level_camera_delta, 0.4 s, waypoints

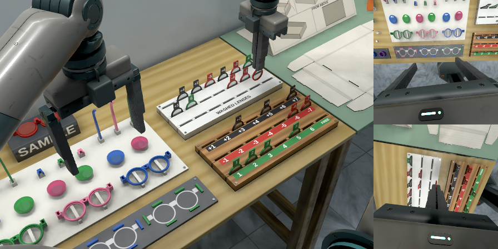R 164 665 899, 0 100 1, 57 1 -82, 2. L -164 508 473, 0 100 0, 75 0 66, 128. Base. Camera 771, -3 70 71, 100 5 0

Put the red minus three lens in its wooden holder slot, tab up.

R472523345499500500498 L500500500500500500500 B500500500
